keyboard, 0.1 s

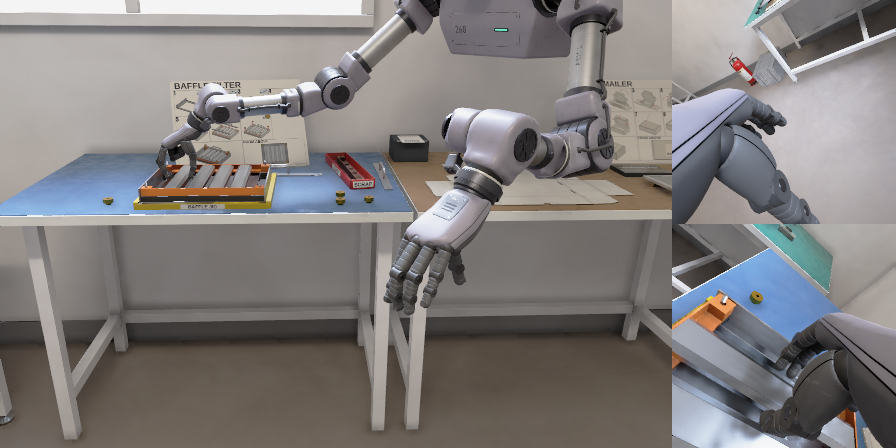R -425 386 1451, -2 100 1, -100 -2 -4, 46, tips 15 13 124, 23 73 126, 5 74 125, -12 43 56, -28 40 50. L 129 339 680, 0 100 0, 84 0 54, 96, tips 15 12 123, 26 -105 124, 5 -106 125, -16 -106 122, -40 -102 103. Base. Camera 1225, 0 34 94, 100 -1 0

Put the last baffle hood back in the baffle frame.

R> d3 r8 z2 ring 0 -1 1
